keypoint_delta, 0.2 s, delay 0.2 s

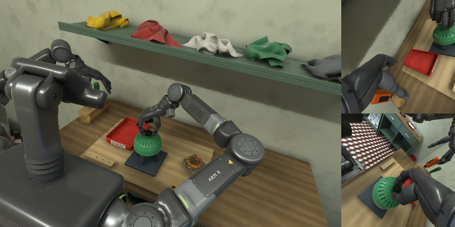R -32 530 630, 1 100 0, -99 1 13, 24, tips 16 28 124, 24 66 125, 6 69 125, -10 43 56, -22 41 51. L -290 455 784, 0 100 0, -83 0 -56, 96, tips 15 12 123, 21 -106 124, 4 -106 125, -13 -107 122, -28 -104 102. Base. Camera 711, 6 56 83, 99 -11 0

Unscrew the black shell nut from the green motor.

R499499500484501468512500534t500498500i500501500m500500500r500499502l500500503 L499500500
